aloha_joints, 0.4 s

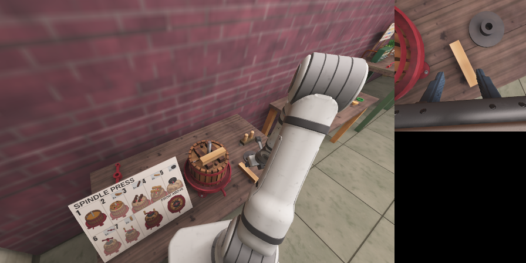R joints 38 28 136 -72 -12 32, 425 -228 146, 38 -4 -93, 5 -100 6, 55. Torso joints 537. Base. Camera 6 137 833, 72 -11 -69, -15 -99 0
[0.664, 0.496, 2.382, -1.253, -0.216, 0.556, 0.50, 0.537, 0.000, 0.000, 0.000]

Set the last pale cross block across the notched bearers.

[0.754, 0.644, 2.272, -1.696, -0.323, 0.724, 0.50, 0.537, 0.000, 0.000, 0.000]
